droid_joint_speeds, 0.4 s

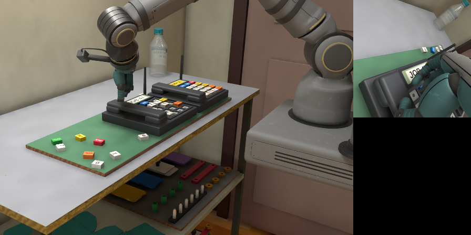R joints -28 43 25 78 -51 85 129, 462 251 775, 0 0 -100, 43 -90 0, 13, tips 14 21 91, 14 58 92, 5 36 60. Torso joints 384. Base. Camera -121 992 1094, 47 -80 -36, -85 -52 4

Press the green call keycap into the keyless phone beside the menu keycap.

[-0.13, 0.23, 0.19, -0.29, -0.46, -0.44, -0.85, 0.82, 0.000, 0.000, 0.000, 0.000, 0.000, 0.000, 0.000, 0.001, 0.004, 0.002, 0.000, 0.000, 0.000]
